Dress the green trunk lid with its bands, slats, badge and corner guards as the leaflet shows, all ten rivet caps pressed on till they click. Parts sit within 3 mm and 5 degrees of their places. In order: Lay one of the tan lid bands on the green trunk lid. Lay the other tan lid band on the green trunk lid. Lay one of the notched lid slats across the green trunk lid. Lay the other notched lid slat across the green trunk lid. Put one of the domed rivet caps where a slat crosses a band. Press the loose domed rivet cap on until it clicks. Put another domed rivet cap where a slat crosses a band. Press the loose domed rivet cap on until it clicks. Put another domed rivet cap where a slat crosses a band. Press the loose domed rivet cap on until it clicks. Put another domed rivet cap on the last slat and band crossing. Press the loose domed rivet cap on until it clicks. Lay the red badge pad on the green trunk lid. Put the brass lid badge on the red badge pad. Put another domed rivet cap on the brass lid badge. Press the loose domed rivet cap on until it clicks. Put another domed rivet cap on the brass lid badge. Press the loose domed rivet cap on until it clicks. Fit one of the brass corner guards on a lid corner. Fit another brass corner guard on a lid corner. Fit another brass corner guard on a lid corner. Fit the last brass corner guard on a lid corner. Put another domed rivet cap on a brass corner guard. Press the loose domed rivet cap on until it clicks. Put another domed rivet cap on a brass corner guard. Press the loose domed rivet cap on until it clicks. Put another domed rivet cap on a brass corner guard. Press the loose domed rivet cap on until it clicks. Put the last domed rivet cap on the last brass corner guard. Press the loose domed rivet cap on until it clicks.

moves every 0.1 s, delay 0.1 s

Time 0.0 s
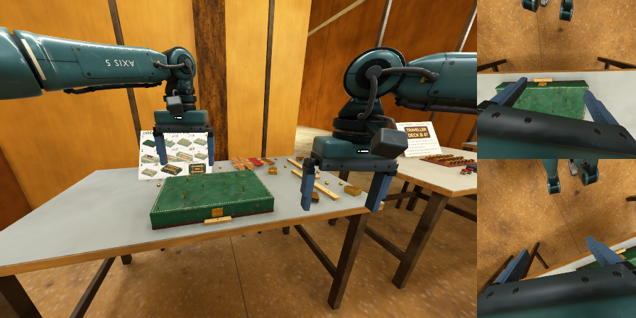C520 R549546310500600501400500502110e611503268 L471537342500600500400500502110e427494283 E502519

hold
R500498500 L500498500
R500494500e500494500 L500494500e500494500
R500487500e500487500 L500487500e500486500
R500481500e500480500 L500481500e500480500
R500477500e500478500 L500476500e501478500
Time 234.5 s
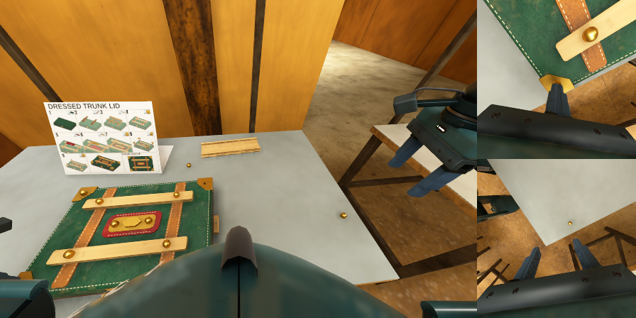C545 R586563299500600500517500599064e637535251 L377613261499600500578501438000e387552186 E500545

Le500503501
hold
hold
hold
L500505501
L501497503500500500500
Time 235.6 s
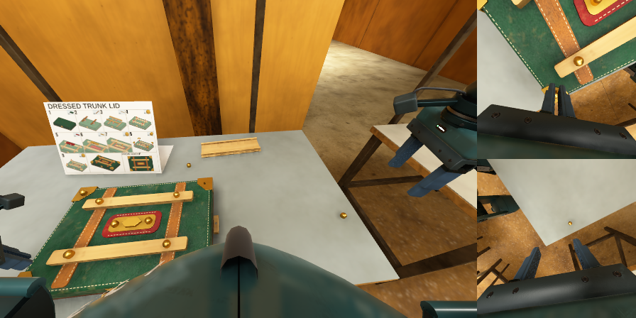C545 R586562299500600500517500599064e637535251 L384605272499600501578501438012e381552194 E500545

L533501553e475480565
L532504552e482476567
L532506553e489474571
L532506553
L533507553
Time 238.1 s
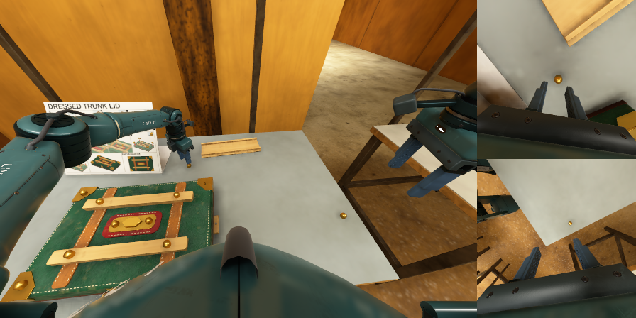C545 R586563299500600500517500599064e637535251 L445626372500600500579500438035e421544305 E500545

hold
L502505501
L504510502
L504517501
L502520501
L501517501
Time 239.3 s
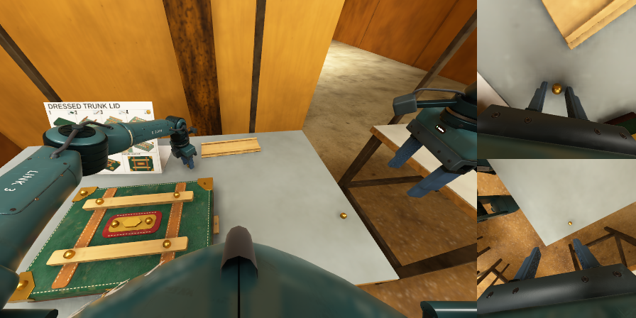C545 R586563299500600500517500599064e637535251 L446635372500600500579500438035e425551306 E500545

hold
hold
hold
hold
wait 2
L501494499
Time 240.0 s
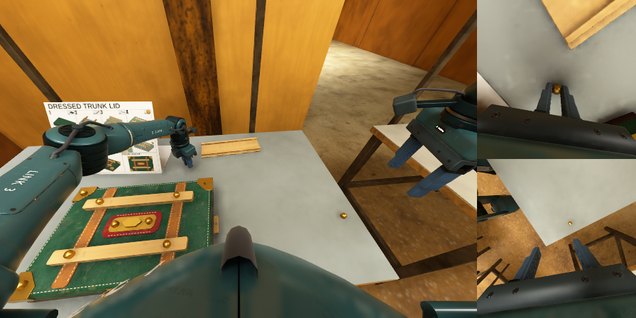C545 R586563299500600500517500599064e637535251 L446635372500600500579500438018e425551306 E500545

L501486498
L504473494
L509464488
L515462478
L521466468
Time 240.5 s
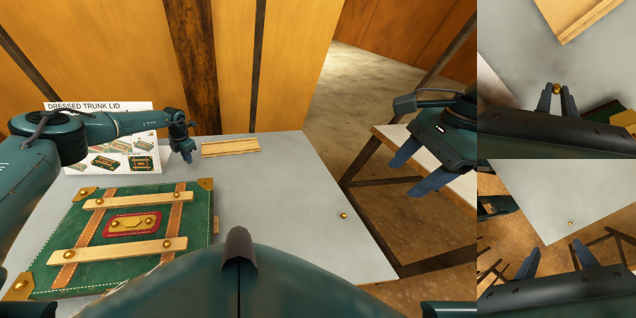C545 R586563299500600500517500599064e637535251 L449623369500600501579501438018e420543305 E500545

L526475462e483472492
L529482458
L531488456
L530491456
L527493460
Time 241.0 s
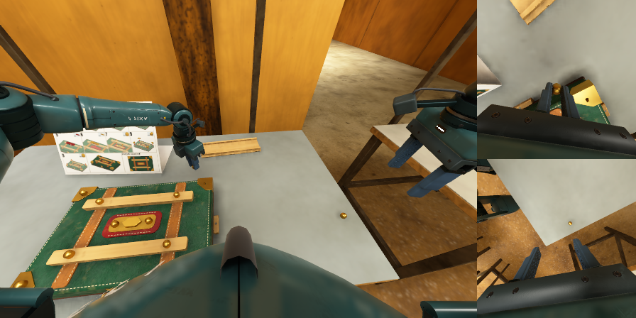C545 R586563299500600500517500599064e637535251 L463612348500600501579500438018e411530301 E500545

L523494467
L517496476
L511497485500501500500
L505499493
L503500497
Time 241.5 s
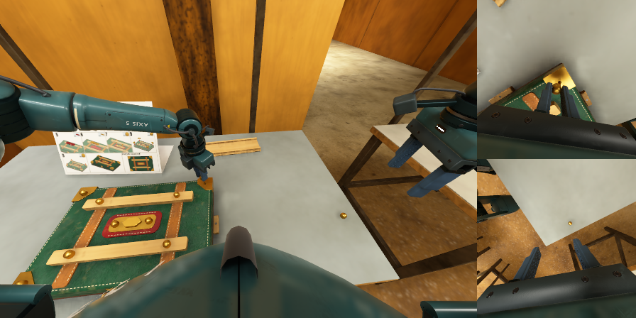C545 R586563299500600500517500599064e637535251 L472610335500600500578500438018e411526301 E500545

L501500499
hold
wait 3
L501503500
L502506499
L502509499
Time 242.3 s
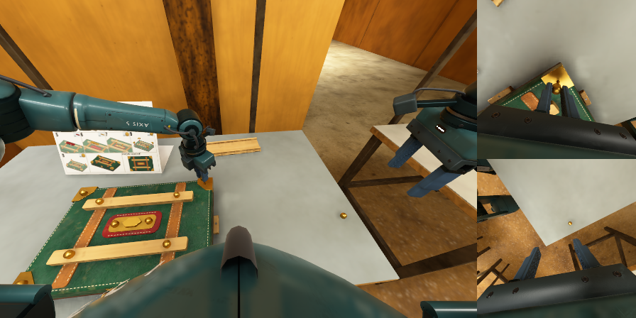C545 R586563299500600500517500599064e637535251 L472610334500600500578500438018e411526301 E500545

L501510499
L500511499
L499510500
L500507501
L500504501
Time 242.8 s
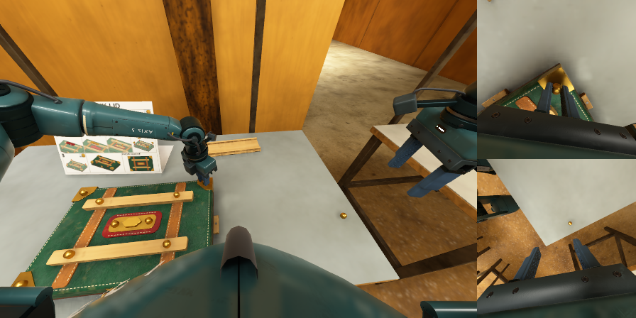C545 R586563299500600500517500599064e637535251 L473615334500600500578500438018e412529302 E500545

L500502500
hold
hold
L500500500500500500510
L500500500500500500508
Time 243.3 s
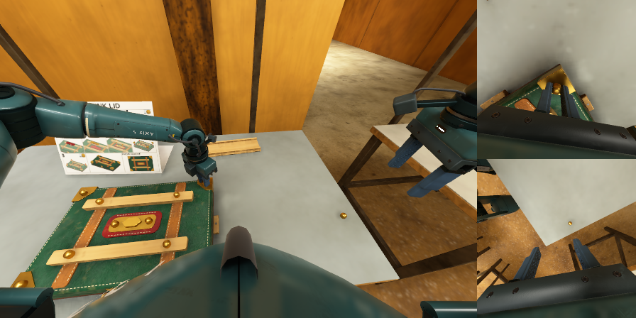C545 R586563299500600500517500599064e637535251 L473616334500600500578500438018e412530302 E500545

hold
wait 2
L500496500
L499492500
L499491500
L499493499500500500474
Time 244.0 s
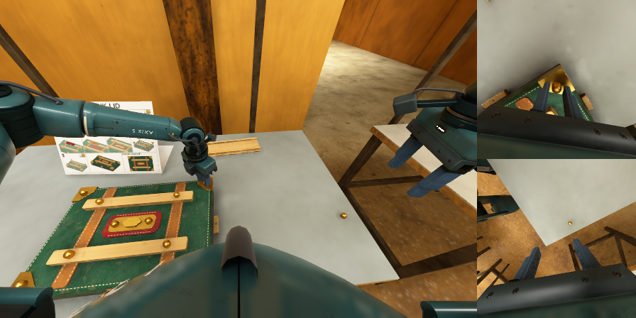C545 R586563299500600500517500599064e637535251 L473615334500600500578500438026e412529301 E500545

L500496500
L500498500
L500500500
L500502500
L500506500e502500501
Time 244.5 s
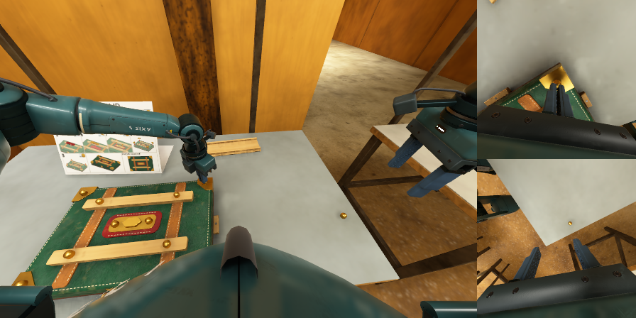C545 R586563299500600500517500599064e637535251 L473613334500600500578500438004e411528301 E500545

L500510500e504501502
L500513500
L499516500
L499517500
hold
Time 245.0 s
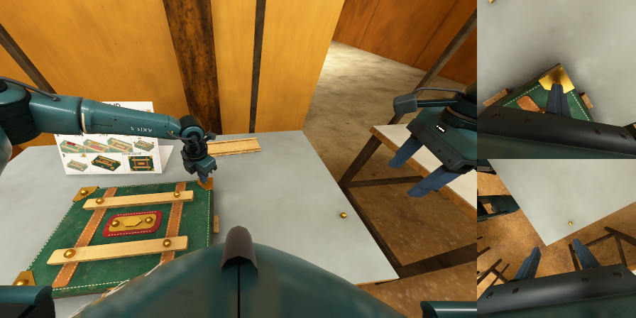C545 R586562299500600501517499599064e637535252 L473614335500600501578500438000e412528302 E500545

hold
R501494504500500500470 L499509500
R502491506500501500500 L499500500500500500500
R507504513500503500500 L496482497500503500500
R511523518500505500500 L491462494501506500535
R513540519500507500500 L483451487501510499500
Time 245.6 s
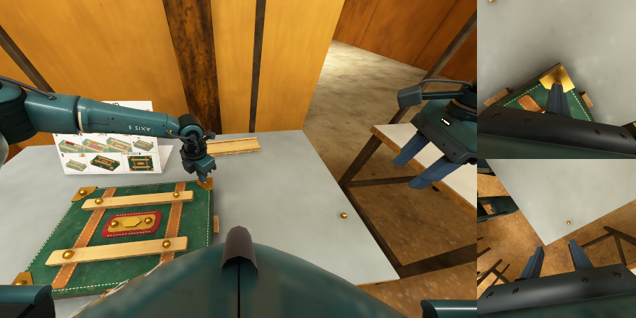C546 R588561301500600501518499598046e637535252 L472611333500600500577500436000e411526300 E500545

R513550519500508499500 L474451481500513500500
R511555517500509499500 L467457477499516500500
R509556514500509499500 L463462474499518501500
R508557511500509500500e500505500 L460467472499519501500e463491460
R506557508500507500500 L459470471499519500500e464495456
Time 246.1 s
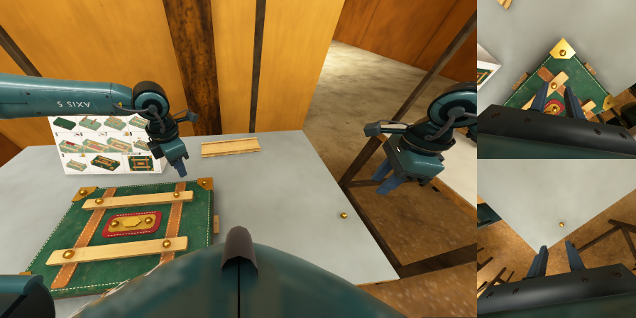C545 R593586310500600500532500595034e637540250 L458588324501600501560500420035e394517286 E500545

R504559506501505500500 L457472470499519500500
R502558503501503499500 L457472469500518501500
R501551501 L457473469500517501500
R501543500 L458474469499515501500
R500530500 L461476472499512501500
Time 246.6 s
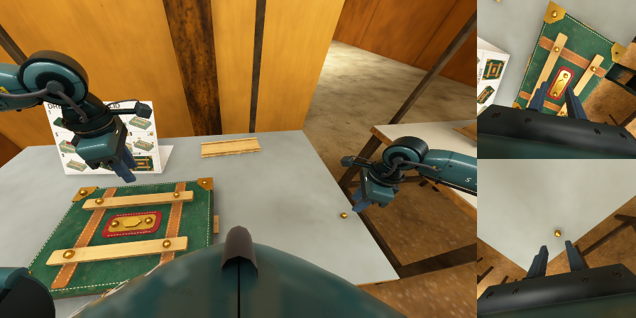C545 R595613313500600500540500592034e637544253 L439574310501600501534501406035e377520261 E500545

R500519500 L467479477499508501500
R500510500 L475485483499505501500
R500505500 L484491489
L492495494499500500500
L496497498
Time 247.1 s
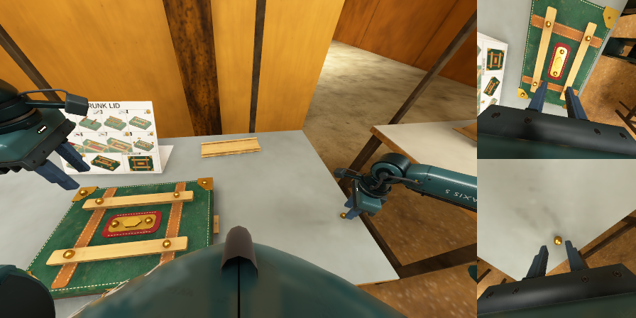C545 R595625313500600500540500592034e636547254 L422563298500600500518500402035e371528245 E500545

hold
hold
hold
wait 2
R501505500
R502510501
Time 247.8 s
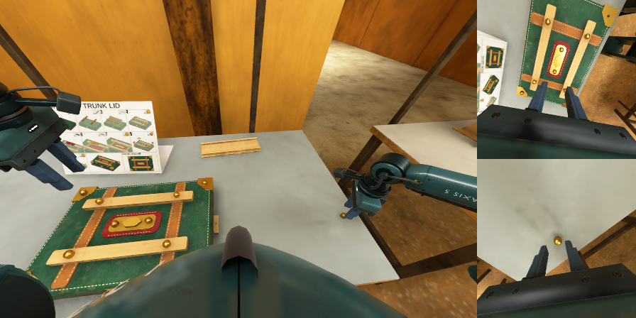C545 R595625313500600500540500592034e636547254 L421563297500600500518500402035e371528244 E500545

R502516501
R501518501
R500515500
R499510500
R500505500
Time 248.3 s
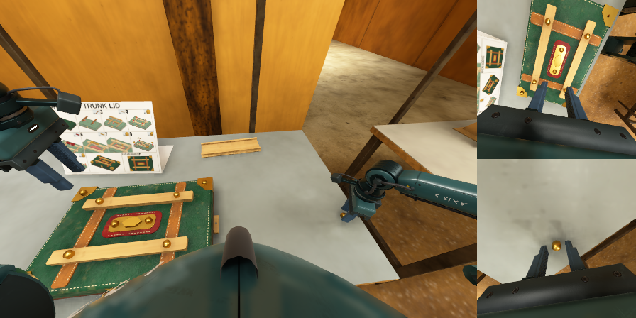C545 R596632314500600500540500592034e635549256 L421563297500600500518500402035e371528244 E500545

hold
hold
R500500500500500500466
hold
hold
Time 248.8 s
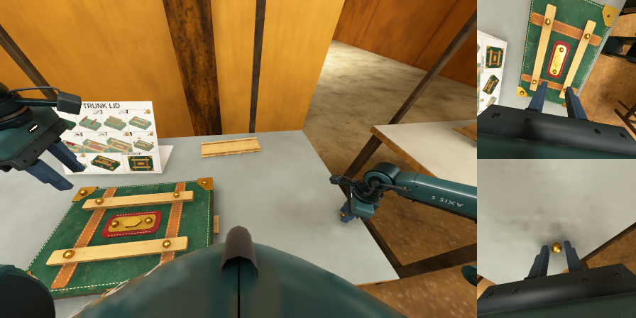C545 R596633314500600500540500592026e635550256 L421563297500600500518500402035e371528245 E500545

hold
hold
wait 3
R497493499
R491487497500501500500
R475484492500502500500
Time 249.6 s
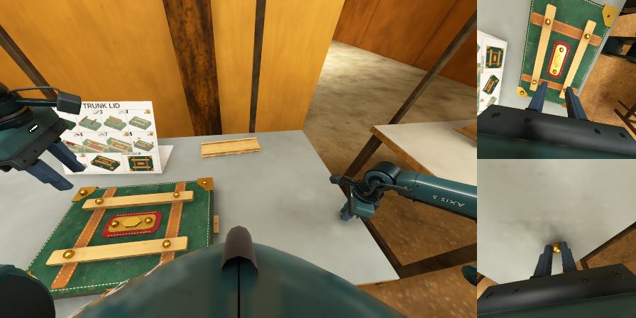C545 R595632313500600500540500592018e635550256 L421563297500600500518500402035e371528244 E500545

R458485486500502500500
R445487481500503500500
R439488479500504500500
R437490478500504500500e483513533
R437490479500504500500e477516538
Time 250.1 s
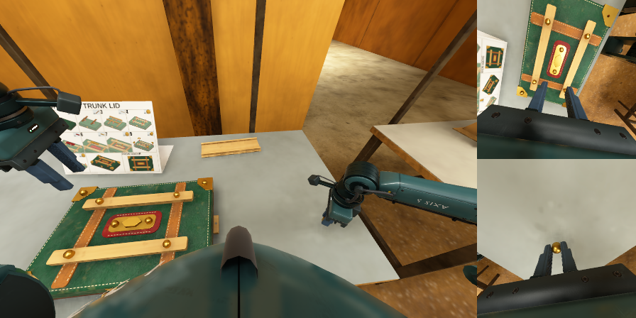C545 R573625305500600500544500590018e632553262 L421563297500600500518500402035e371528245 E500545

R437490479500505500500e471520541
R437490478499505500500
R437490478500505500500
R437489479500505500500
R437489479500505500500
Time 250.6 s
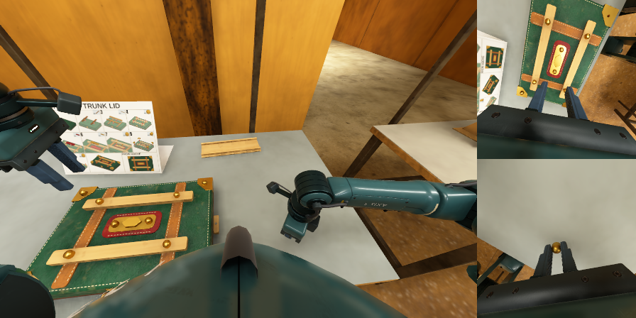C545 R538619292500600500552500585018e615563283 L421563297500600500518500402035e371528244 E500545

R437490478500505500500
R436490478500505500500e429505535
R436489478501505500500e426489534
R437489479501504501500e426484526
R438489478500504501500e428484517
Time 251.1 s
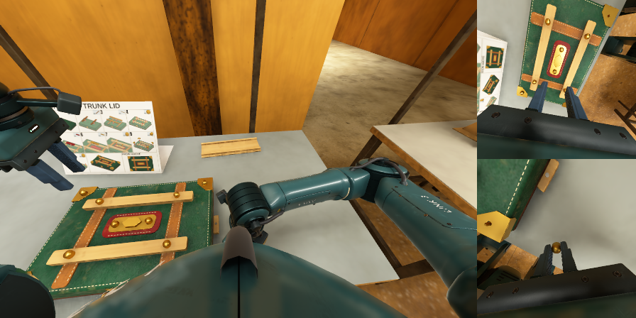C545 R505614281501600500559499580018e580568302 L421563297500600500518500402035e371528244 E500545

R444490480e434484509
R452491484e446488502
R467495489500501501500
R479496493
R489498496
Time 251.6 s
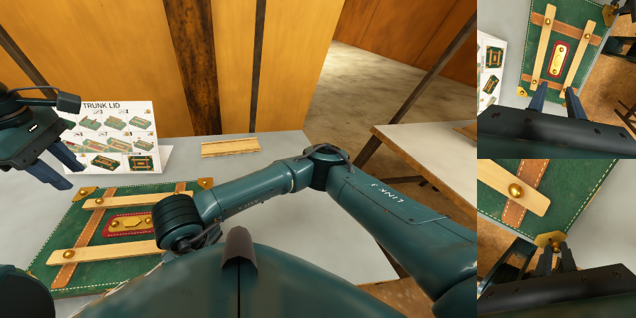C545 R482609272501600500562500578018e549562306 L421562297500600500518500402035e371528245 E500545

R495499498
hold
R499500500
hold
R500500500
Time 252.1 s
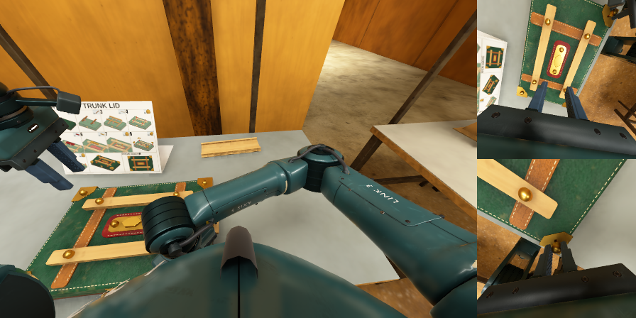C545 R479609271500600500562500578018e546562305 L421563297500600500518500402035e371528245 E500545

hold
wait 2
R500503500
R500506500
R500508500
R500508500
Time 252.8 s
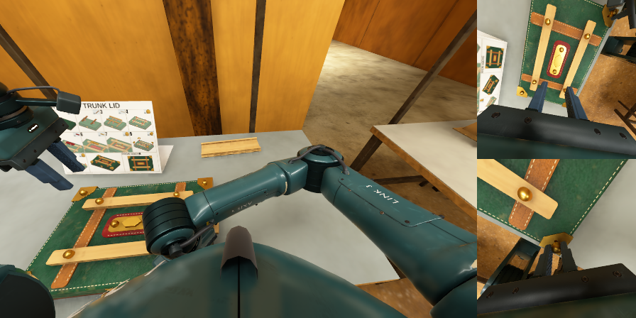C545 R479610271500600500562500578018e546562305 L421563297500600500518500402035e371528245 E500545

R500509500
R500508500
R500506500
R500504500
R500502500
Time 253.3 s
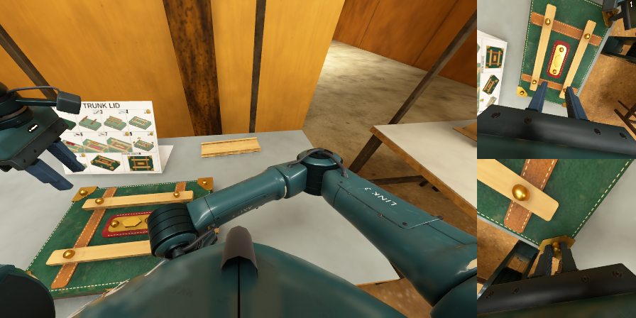C545 R479614271500600500562501578018e546564305 L421563297500600500518500402035e371528245 E500545

R500501500
hold
hold
R500501500500500500510
R500501500500500500508
hold
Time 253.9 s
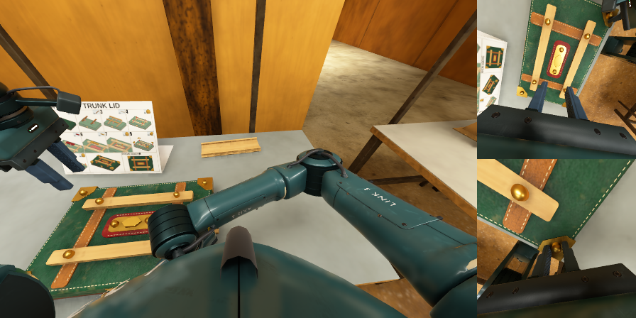C545 R479615271500600500562500578023e546564305 L421563297500600500518500402035e371528245 E500545

hold
R500497500
R500493500
R501492500
R501493500
R500495501500500500474
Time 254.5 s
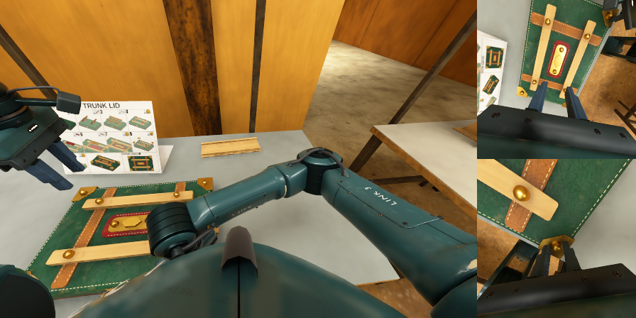C545 R479613271500600500562500578026e546563305 L421563297500600500518500402035e371528245 E500545

R499497500
hold
R500500500
R501502500
R501506500
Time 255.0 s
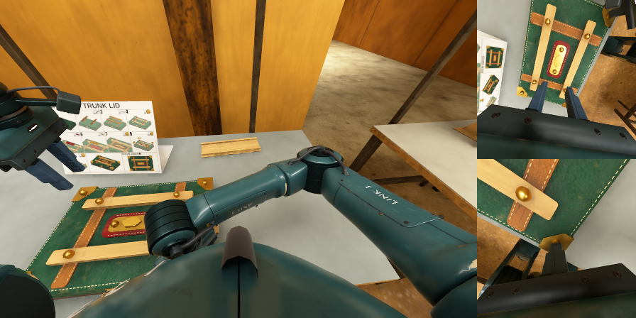C545 R479611271500600500562500578000e546563305 L421563297500600500518500402035e371528245 E500545

R500509500
R500512500
R500513500
hold
hold
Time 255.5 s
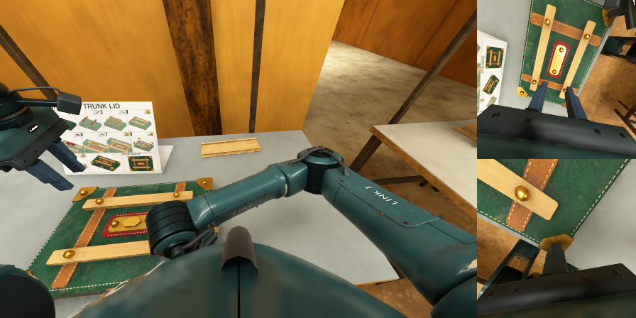C545 R479612271499600500562500578000e546563305 L421563297500600500518500402035e371528245 E500545

R500505500
R501496500500500500500
R503477501500499500500
R508457503500498501540e504467510
R520448506500496500540e515453514
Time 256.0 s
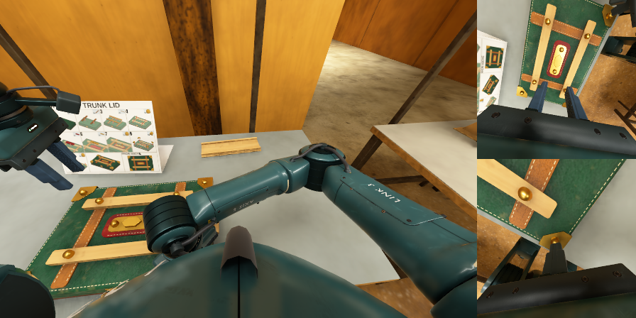C545 R480606271499600500562501579000e546561306 L421562297500600500518500402035e371528245 E500545

R532450508500494500540e529451513
R543457511499493500539e544462509
R551466512499492500500e556463504
R556474514499492499500e564473499
R558480514500491499500e568485490
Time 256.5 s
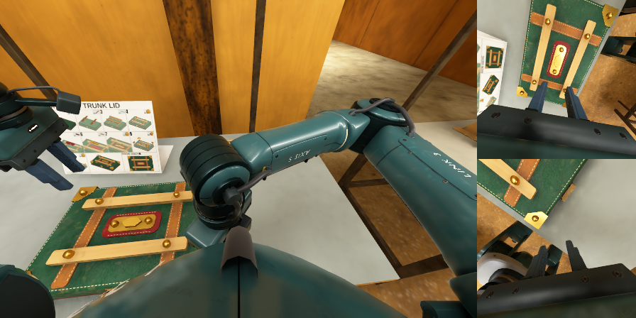C545 R497586276499600500553501585037e564540311 L421563297500600500518500402035e371528244 E500545

R560484514499491500500
R561485514499491499500
R560486514499491499500
R561486515500490499500e570492457
R560486515500490500500e567489448
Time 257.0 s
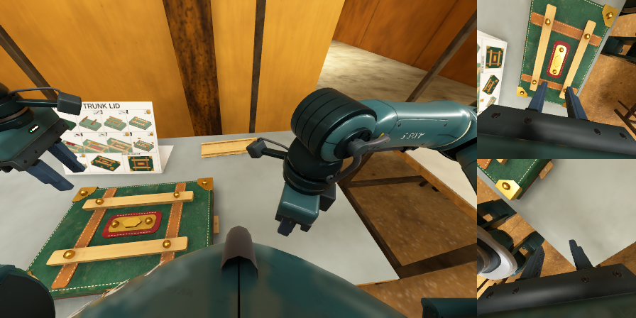C545 R528577284499600500539500592049e600536301 L421563297500600500518500402035e371528244 E500545

R560486515500491500500e559495443
R561486514499492500500e548500441
R561487514499492499500
R561486515500492499500
R560486514500493500500
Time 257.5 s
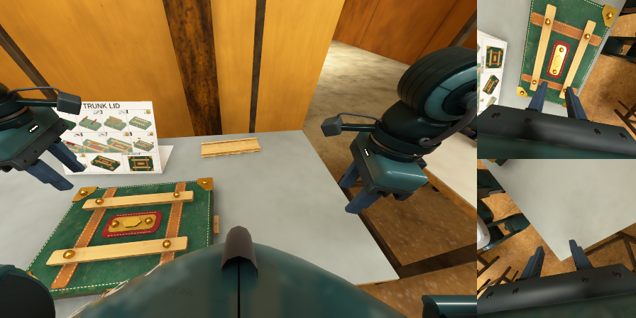C545 R559569292499600500524500597049e629534272 L421563297500600500518500402035e371528244 E500545

R553488512500496500500
R546490511500498499500
R533493509500499499500
R521496506
R511498503
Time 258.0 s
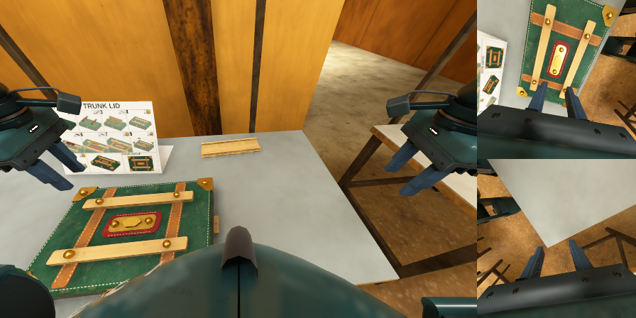C545 R585563298499600500517500599049e637535252 L421563297500600500518500402035e371528244 E500545

hold
R501500501
hold
hold
hold
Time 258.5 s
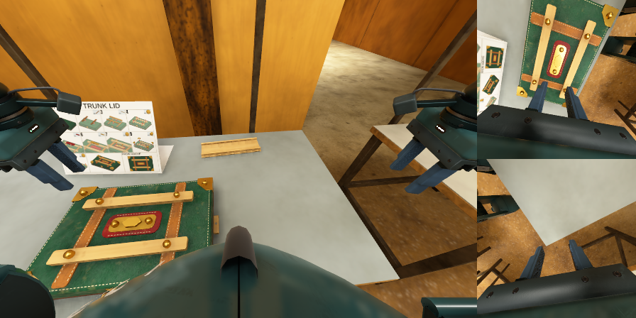C545 R587563299500600500517500599049e637535250 L421563297500600500518500402035e371528244 E500545

hold
hold
hold
hold
hold
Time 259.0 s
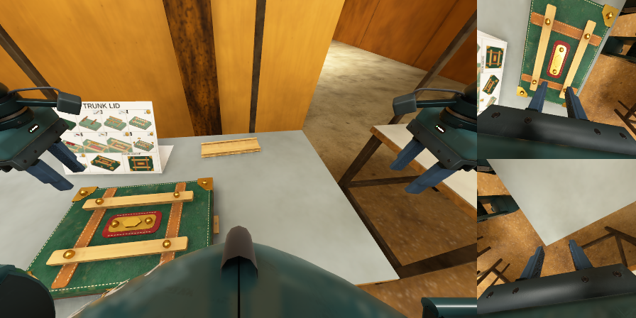C545 R587563299500600500517500599049e637535251 L421563297500600500518500402035e371528244 E500545

done
